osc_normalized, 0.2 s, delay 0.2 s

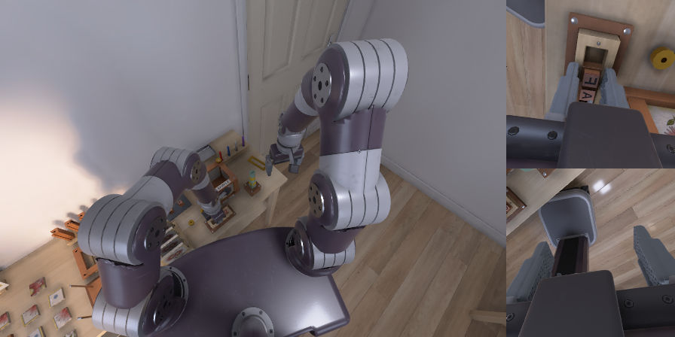R 347 -227 300, 0 0 -100, 0 -100 0, 94. L 327 54 38, 0 0 -100, 91 42 0, 28. Base. Camera 9 -21 902, 51 -15 -85, -28 -96 0

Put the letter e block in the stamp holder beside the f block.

[0.000, 0.000, 0.000, 0.000, 0.000, 0.000, -1.00, 0.039, 0.084, 0.100, -0.002, -0.014, 0.040, 0.27, 0.000, 0.000, 0.000]
